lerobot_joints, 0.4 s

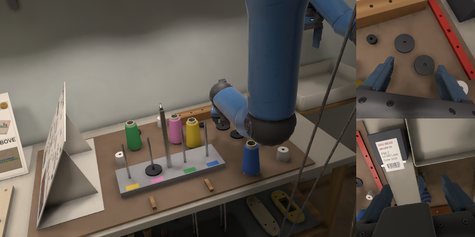R joints 4 26 88 0 -114 -4, 578 -251 272, 0 0 -100, 0 -100 0, 94. L joints -6 -8 90 21 -49 144, 490 111 90, 52 -33 -79, -54 -84 0, 78. Torso joints 845. Base. Camera -410 529 694, 84 -21 -51, -30 -95 -10
{"right_j1.pos": 4.0, "right_j2.pos": 26.2, "right_j3.pos": 87.7, "right_j4.pos": 0.0, "right_j5.pos": -114.0, "right_j6.pos": -4.1, "right_grip.pos": 100, "left_j1.pos": -5.9, "left_j2.pos": -8.1, "left_j3.pos": 90.4, "left_j4.pos": 21.4, "left_j5.pos": -49.1, "left_j6.pos": 144.2, "left_grip.pos": 83, "t1.pos": 845.0, "forward.pos": 0.0, "left.pos": 0.0, "turn_left.pos": 0.0}

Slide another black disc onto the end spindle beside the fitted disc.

{"right_j1.pos": 4.0, "right_j2.pos": 26.2, "right_j3.pos": 87.9, "right_j4.pos": 0.0, "right_j5.pos": -114.0, "right_j6.pos": -4.0, "right_grip.pos": 100, "left_j1.pos": -13.3, "left_j2.pos": -3.0, "left_j3.pos": 76.7, "left_j4.pos": 18.0, "left_j5.pos": -38.5, "left_j6.pos": 151.1, "left_grip.pos": 83, "t1.pos": 845.0, "forward.pos": -0.1, "left.pos": 0.1, "turn_left.pos": 0.0}
